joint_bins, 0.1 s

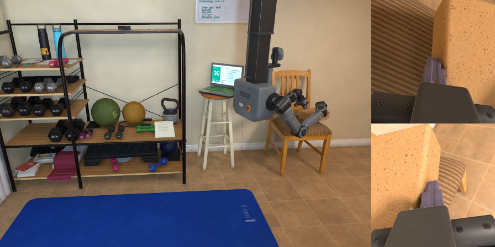R joints 38 -4 -7 79 -40 -65 41, 720 -46 599, 66 36 -65, 28 -93 -23, 0. L joints 39 -10 -3 82 3 -88 5, 708 121 605, 54 -17 -83, -4 -98 18, 0. Torso joints 88. Base. Camera -1349 -1688 1462, 39 85 -37, 91 -42 0

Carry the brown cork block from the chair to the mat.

127 128 128 129 128 128 128 1 127 128 128 129 128 128 128 2 128 119 128 128
